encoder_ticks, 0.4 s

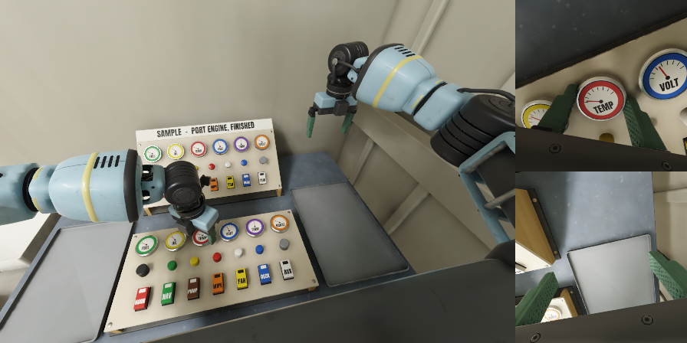R joints 105 36 -83 56 -93 98 21, 605 -342 1092, 1 0 -100, -1 -100 0, 110. L joints 102 25 -108 104 86 -73 44, 411 81 931, -1 0 -100, -59 -80 1, 57. Torso joints 499. Base. Head -11 44. Camera 119 -16 1428, 71 -14 -69, -20 -98 0
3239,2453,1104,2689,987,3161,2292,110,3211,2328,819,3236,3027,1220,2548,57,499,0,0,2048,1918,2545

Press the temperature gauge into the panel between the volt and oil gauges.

3235,2452,1103,2687,987,3159,2291,110,3209,2327,819,3235,3027,1220,2548,72,500,0,0,2048,1918,2544
